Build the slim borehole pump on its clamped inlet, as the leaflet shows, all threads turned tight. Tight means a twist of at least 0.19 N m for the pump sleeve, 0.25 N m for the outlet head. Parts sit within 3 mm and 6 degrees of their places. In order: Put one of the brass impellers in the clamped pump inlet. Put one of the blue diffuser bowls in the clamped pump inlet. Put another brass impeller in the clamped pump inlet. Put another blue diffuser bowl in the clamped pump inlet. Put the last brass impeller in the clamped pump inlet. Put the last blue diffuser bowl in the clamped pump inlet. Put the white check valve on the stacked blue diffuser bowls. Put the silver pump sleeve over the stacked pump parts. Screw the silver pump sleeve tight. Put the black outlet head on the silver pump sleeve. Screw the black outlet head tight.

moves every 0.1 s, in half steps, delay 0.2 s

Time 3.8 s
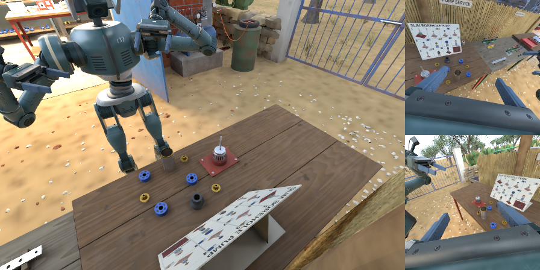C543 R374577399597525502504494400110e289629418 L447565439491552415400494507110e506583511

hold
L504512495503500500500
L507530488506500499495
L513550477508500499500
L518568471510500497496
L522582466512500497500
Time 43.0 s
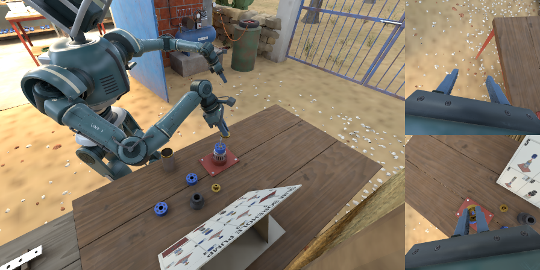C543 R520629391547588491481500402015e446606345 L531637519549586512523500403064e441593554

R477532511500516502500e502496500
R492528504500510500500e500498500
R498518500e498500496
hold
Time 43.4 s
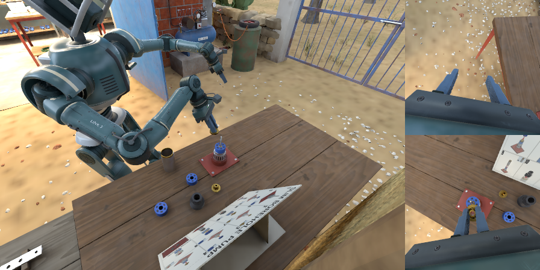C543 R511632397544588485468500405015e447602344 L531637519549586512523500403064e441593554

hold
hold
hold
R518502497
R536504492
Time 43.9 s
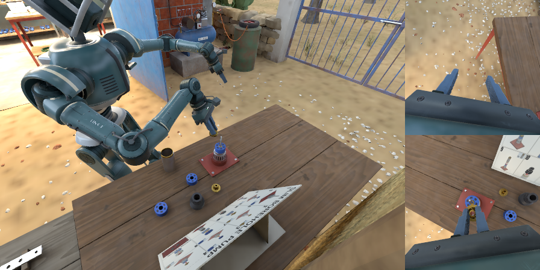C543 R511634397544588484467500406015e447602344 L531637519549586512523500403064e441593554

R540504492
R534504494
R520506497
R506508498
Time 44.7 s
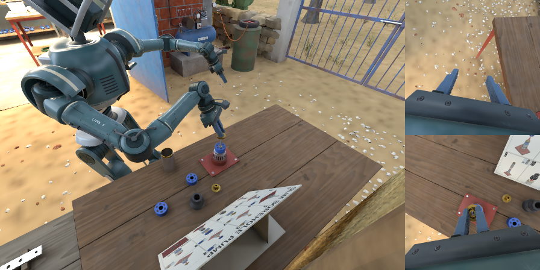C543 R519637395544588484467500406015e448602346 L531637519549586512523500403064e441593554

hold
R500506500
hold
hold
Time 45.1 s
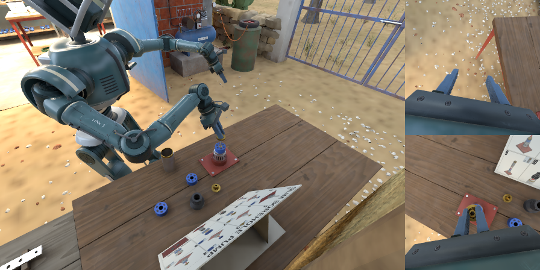C543 R519639395545588484467500406015e448603346 L531637519549586512523500403064e441593554

R500516500
R500530500
R500546500
R500554500
R498560500
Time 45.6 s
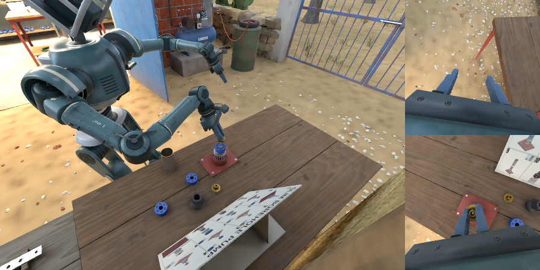C543 R519642395545588484467500406015e448604346 L531637519549586512523500403064e441593554

R498556500
R498546500
R498536500
R500528500
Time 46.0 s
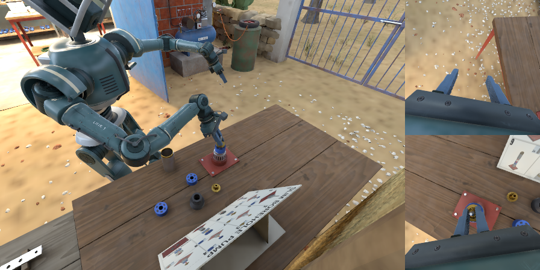C543 R519650395545588484467500406015e446608346 L531637519549586512523500403064e441593554

R500526500
hold
hold
R500528500
R500530500
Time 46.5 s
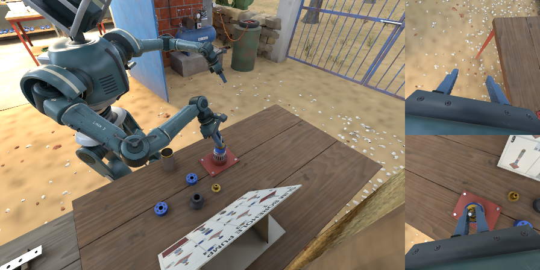C543 R519652395546587484467500406015e446609347 L531636519549586512523500403064e441593554

R500532500
R500534500
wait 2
R500518500
R500504500502500506519
R500502500
R500500500
R498500498500500500500
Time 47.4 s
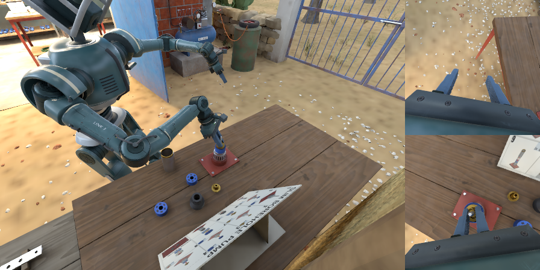C543 R519652395545588484467500406017e446608346 L531637519549586512523500403064e441593554

R500500500
hold
hold
hold
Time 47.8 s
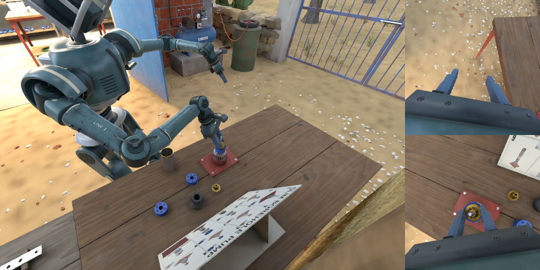C543 R519652395544588485467500406034e446608346 L531636519549586512523500403064e441593554

R480490507500498500514
R459482512500494502539
R436482508500490504500
R424488494500488504528
R424510464500488504500
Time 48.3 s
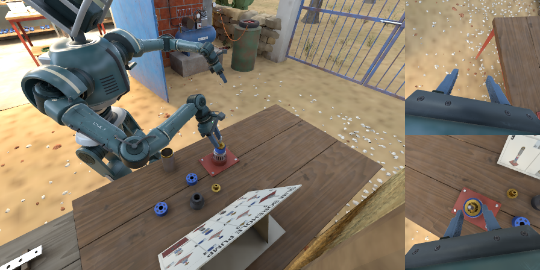C543 R515650396544589486469500405047e445608345 L531637519549586512523500403064e441593554

R432532436500488504512
R440546421502488506500
R443548419502488506500
R448546425500490504500
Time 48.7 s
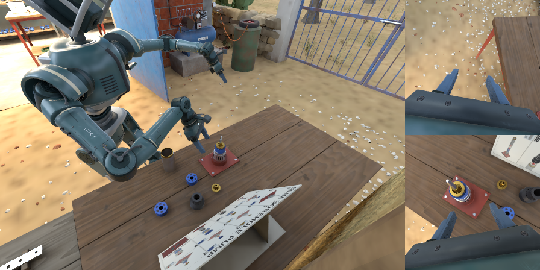C543 R500651390543589490477500403077e436610332 L531637519549586511523500403064e441593554

R454542432500492502500
R463538442500494502500
R469534454500494502503
R480530471500494502500
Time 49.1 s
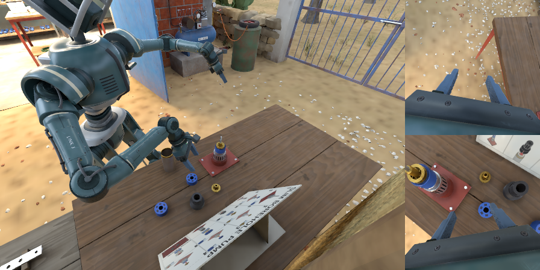C543 R488661374542591494485500401077e420611318 L531637519549586511523500403064e441593554

R489524485500494502500
R496514492500496502500
hold
hold
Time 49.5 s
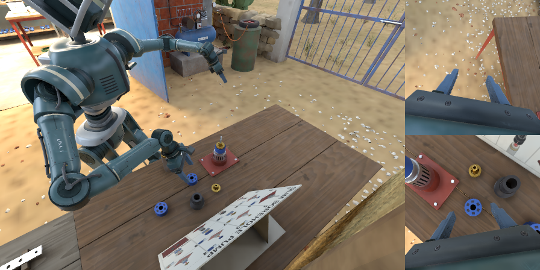C543 R484667367541591496490500401080e412610313 L531637519549586512523500403064e441593554

hold
hold
R508516502500500500496
R516534503500500500490
R516548503
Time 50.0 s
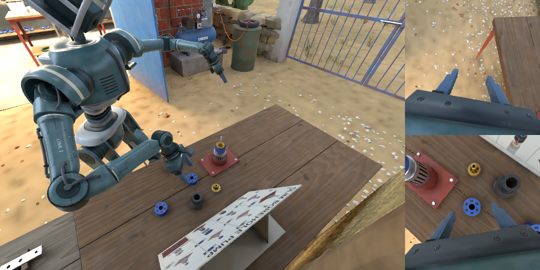C543 R484668366541591496490500400080e412610312 L531637519549586512523500403064e441593554

R512550501
R504544502
R502530502e502506504
R500516500
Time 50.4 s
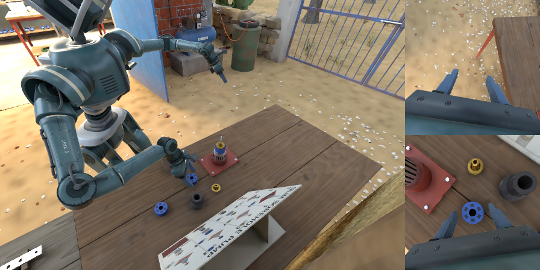C543 R487678367540591496490500400070e413614315 L531637519549586512523500403064e441593554

R500504500500500500497
R500500500
R500500500500500500475
hold
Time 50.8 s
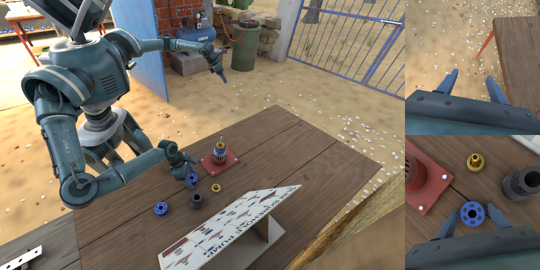C543 R487681367540591496490500400067e414615316 L531637519549586512523500403064e441593554

hold
hold
hold
hold
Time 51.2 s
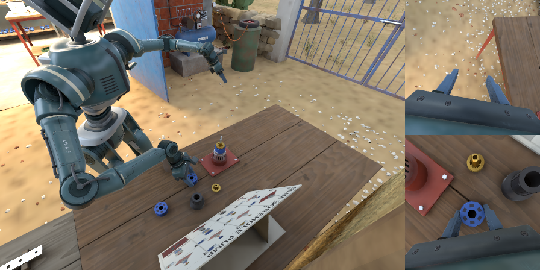C543 R487681367540591496490500400049e414615316 L531637519549586512523500403064e441593554

R500500500500500500490
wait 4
R500480500500498500500
R500458500500496500500
R502434500500494500500
R502420502500492500500
R507408510500490500500
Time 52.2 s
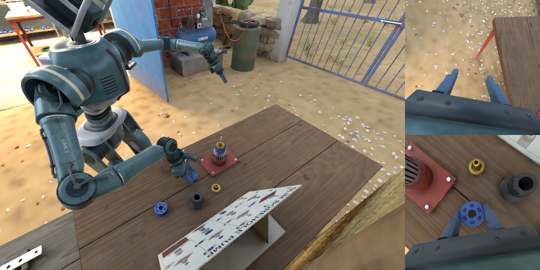C543 R487675367541591497492500400049e414613315 L531637519549586512523500403064e441593554

R515406517500488500500
R528410533500488500500
R539420546500488500500e558474527
R549434559500490500500e568480540
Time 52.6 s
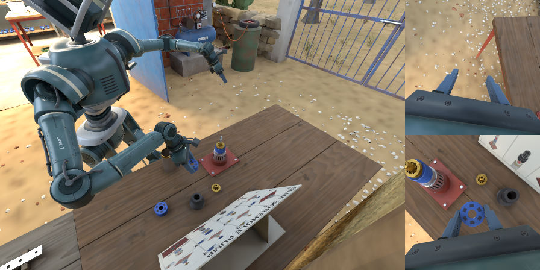C543 R489655370541591500500500400049e416607313 L531637519549586512523500403064e441593554

R556450565500490500500e571484550
R556460565500490500500
R551466559500492500500
R543472552500494500500
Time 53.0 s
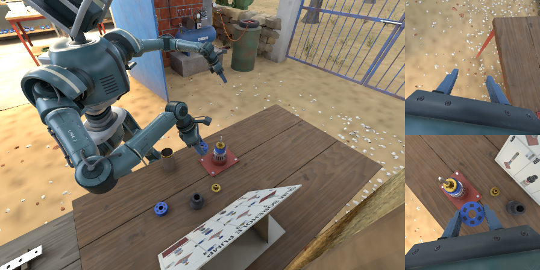C543 R500642382540591503508500400049e429602321 L531637519549586512523500403064e441593554

R534478540500494498500
R526482531
R519488521500496500500
R511494511500498500500
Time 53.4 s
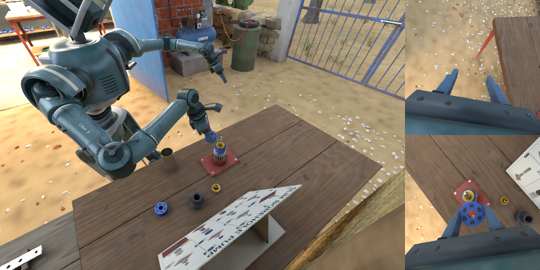C543 R508637392540591505513500401049e440600331 L531637519549586512523500403064e441593554

hold
hold
R498500500
hold
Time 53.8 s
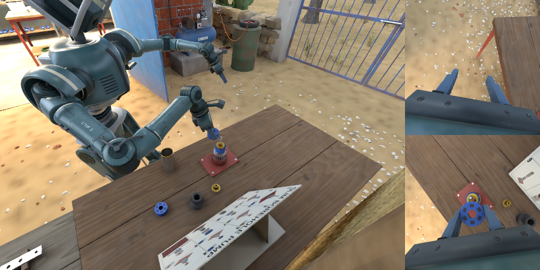C543 R510636394540591505513500401049e442599333 L531637519549586512523500403064e441593554

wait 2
R520502503
R540502506
R544502508
R536504504
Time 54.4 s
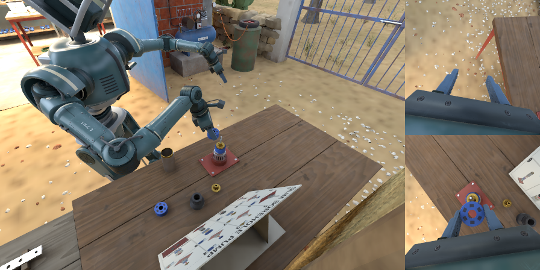C543 R511636394540591505513500401049e443599334 L531637519549586512523500403064e441593554

R520510501
R506518502
R500532500
R500542500
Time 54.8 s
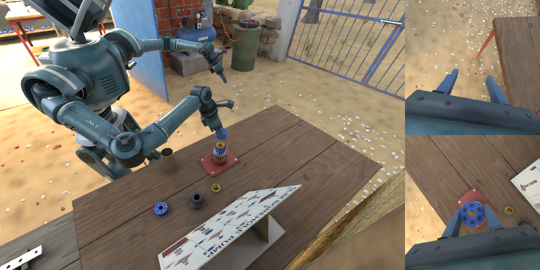C543 R519637396540591505513500401049e446598339 L531637519549586512523500403064e441593554

R500546500
R500544500
R500538500
R500530500
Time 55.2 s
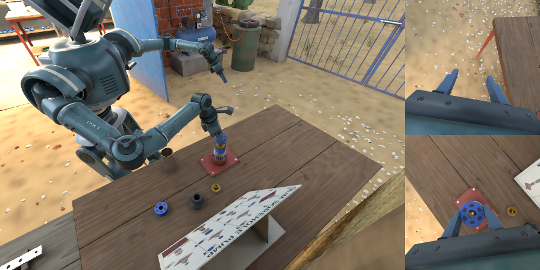C543 R519645396540591505513500401049e445602339 L531637519549586512523500403064e441593554

R500520500
R500514500
R500510500
R500508500
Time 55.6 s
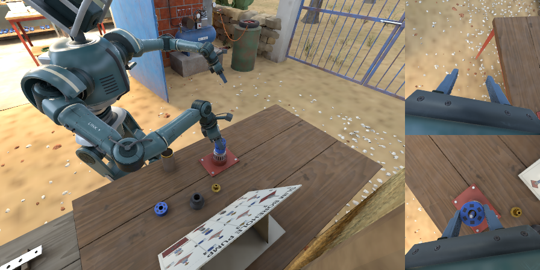C543 R519652396540591505513500401049e444605340 L531637519549586512523500403064e441593554

R500506500
hold
hold
R500504500
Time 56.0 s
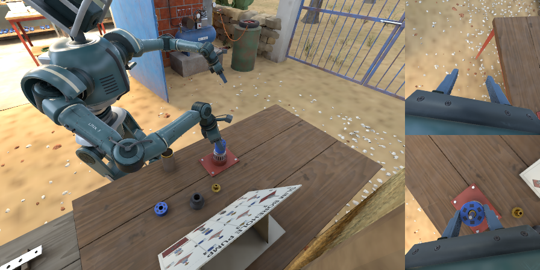C543 R519653396540591505513500401049e444606340 L531637519549586512523500403064e441593554

R500506500
hold
hold
R500504500500500500516
R498500500
R500498500
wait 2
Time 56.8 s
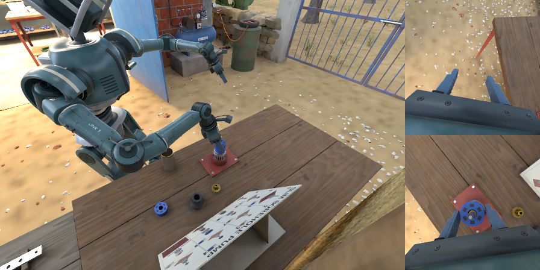C543 R519654396540591505514500401061e443606340 L531637519549586512523500403064e441593554

hold
R486486497500502500500
R472470496500504500506
R457454490500508498500
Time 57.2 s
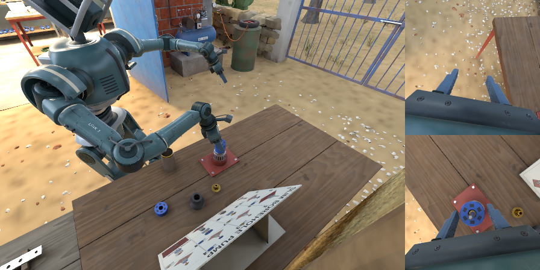C543 R519653396540591505513500401065e444606340 L531637519549586512523500403064e441593554

R449450483500510498504
R455464454500512500500
R468488426500514500500
R487512409500514500500
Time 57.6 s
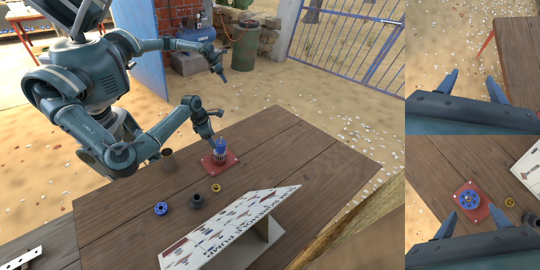C543 R509644393542591503507500400072e441603334 L531637519549586511523500403064e441593554

R503530406500514498500
R511540407500512498500
R511546411500510500500
R508550425500510500500
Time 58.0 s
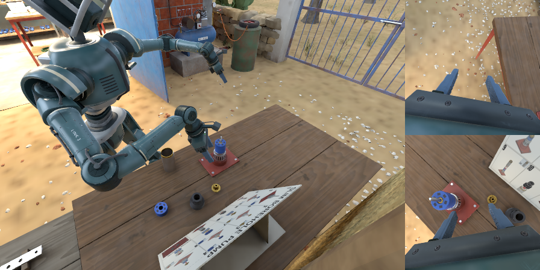C543 R507647374543590498497500400072e432603323 L531637519549586511523500403064e441593554

R507554442500512498500
R504554462500510498500
R503550480500508498500
R500540492500506500500
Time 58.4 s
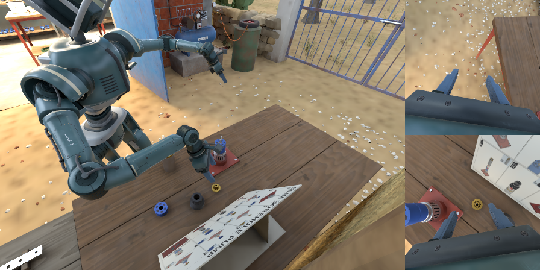C543 R509658359543590495489500401072e424606318 L531637519549586512523500403064e441593554

R500530498500504500500
R500514502
hold
R500500500
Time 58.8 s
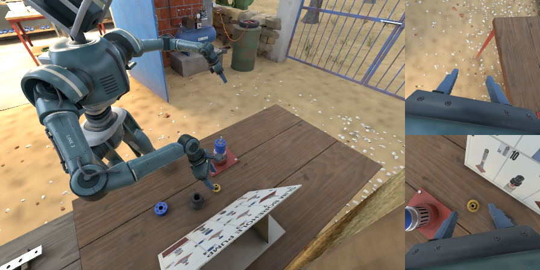C543 R509666357543590494486500401072e423609319 L531637519549586512523500403064e441593554

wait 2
R506510500500500500493
R512522499500500500479
R516534499
R518540499500500500482
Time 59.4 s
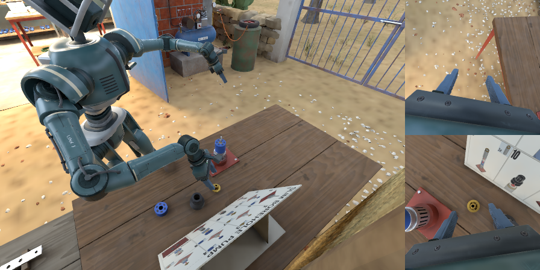C543 R510666357543590494486500401068e423610319 L531637519549586512523500403064e441593554

R514540499
R510536501500500498494
R504528500e504506506
R500520500
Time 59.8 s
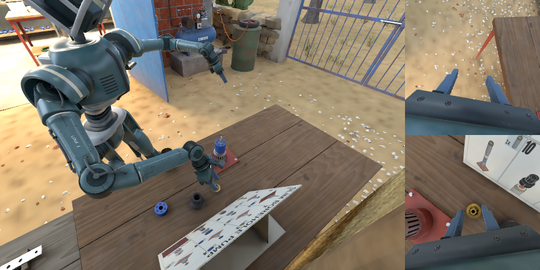C543 R513674357543590494486500401041e425613323 L531637519549586512523500403064e441593554

R500510500
hold
hold
R500500500500500500472
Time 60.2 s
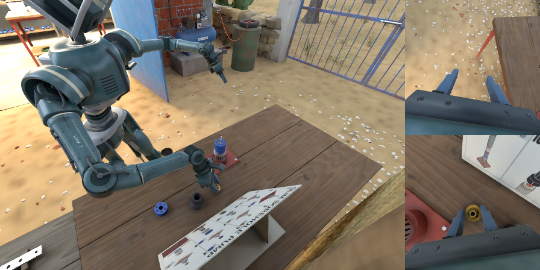C543 R513679357544590494486500401036e426614324 L531637519549586512523500403064e441593554

hold
hold
hold
hold
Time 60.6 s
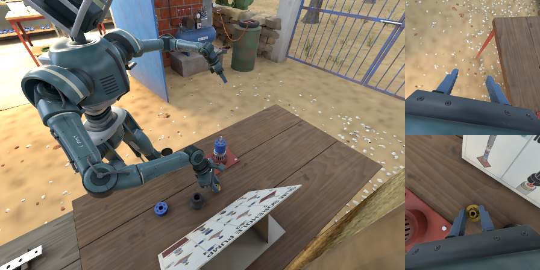C543 R513679357544590494486500401025e426614324 L531637519549586512523500403064e441593554

hold
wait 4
R500478504
R499456510
R499434524500502500500
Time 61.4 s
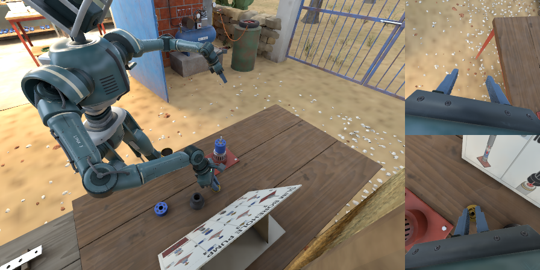C543 R513679357544590494486500401015e426614324 L531637519549586512523500403064e441593554

R498424538
R499416554
R498414564
R496414570
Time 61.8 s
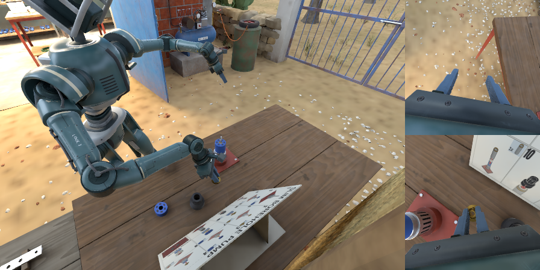C543 R513667362544590493485500401015e428610323 L531637519549586512523500403064e441593554

R496416570
R498418570
R498418568500502500500
R498424566
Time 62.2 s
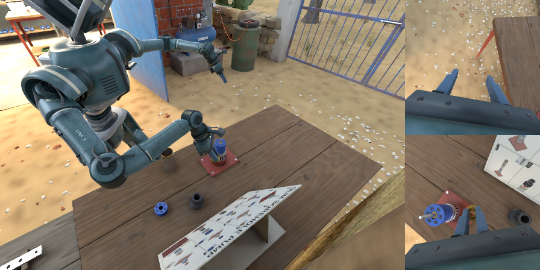C543 R512649376544590493485500401015e435605327 L531637519549586512523500403064e441593554

R497436562
R497462554
R498490544
R497514526
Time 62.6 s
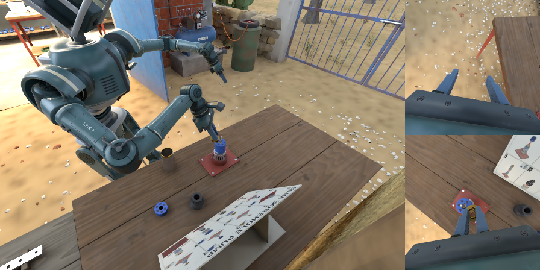C543 R512633390544590493484500401015e444600336 L531637519549586512523500403064e441593554

R498522508
R500518500
hold
hold
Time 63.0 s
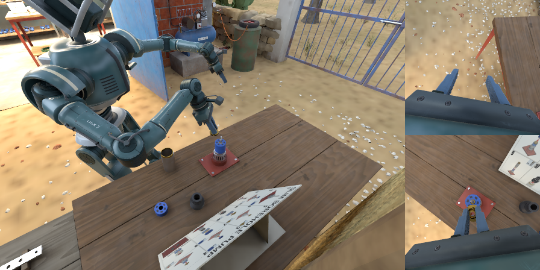C543 R511633396544590493484500401015e446600340 L531637519549586512523500403064e441593554

hold
hold
R518502497
R534506494
R538508496
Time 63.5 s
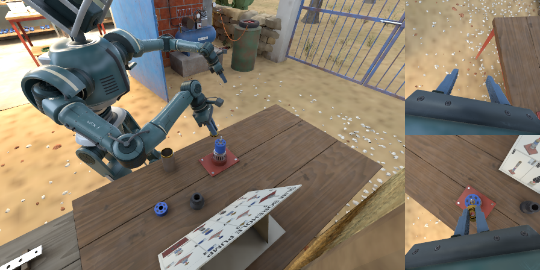C543 R512634396544590493484500401015e446601340 L531637519549586512523500403064e441593554

R532506496
R518508497
R506510498
R500512500
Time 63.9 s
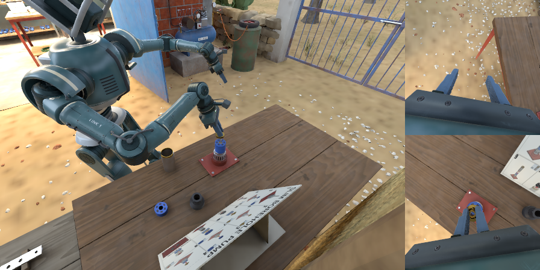C543 R519636395543590493484500401015e447600342 L531637519549586512523500403064e441593554

R500512500500502500500
R500514500
R500514500
hold
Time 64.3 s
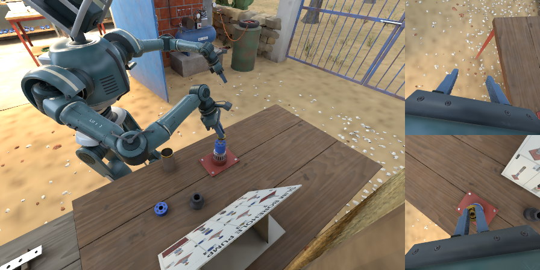C543 R519638395544590493483500401015e447601343 L531637519549586512523500403064e441593554

hold
R500522500
R500534500
R502544500
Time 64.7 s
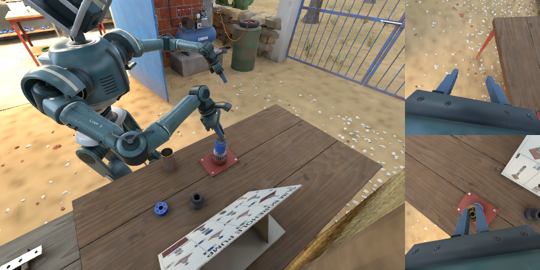C543 R519639395544589493483500401015e447601343 L531636519549586512523500403064e441593554

R502552500
R500550500
R500542500
R500532500
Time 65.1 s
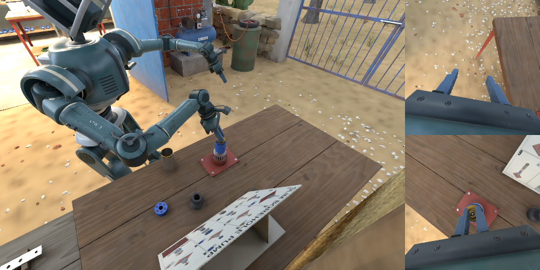C543 R519643395545589493483500401015e446604343 L531636519549586512523500403064e441593554

R502530500
hold
hold
R500534500
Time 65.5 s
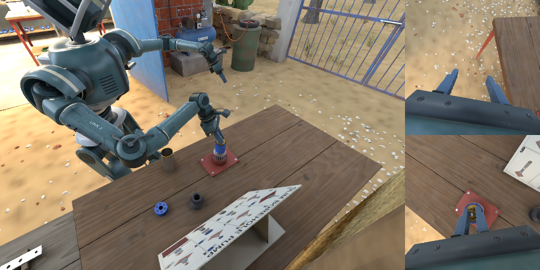C543 R519646395545589492483500401015e446605343 L531636519549586511523500403064e441593554

R500536500
R500538500
R500540500
R500542500
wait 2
R500522500
R500506500500500506519
R500502500
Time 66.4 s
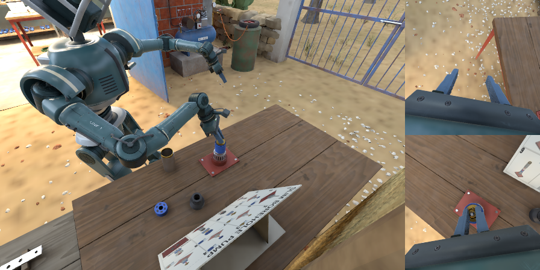C543 R519646395546589492483500401015e446605343 L531636519549586511523500403064e441593554

hold
R500502502
hold
hold
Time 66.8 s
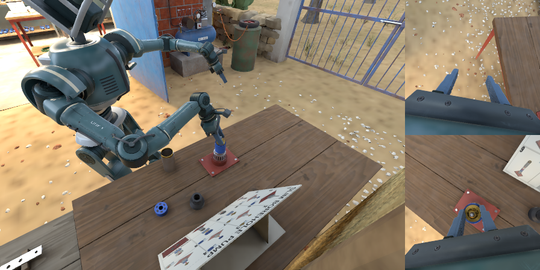C543 R519646395544590492483500401034e446605343 L531636519549586512523500403064e441593554

hold
R500500500
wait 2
R482492503500502500513
R462484504500504502538
R438478499500506502500
R423480488500510502528
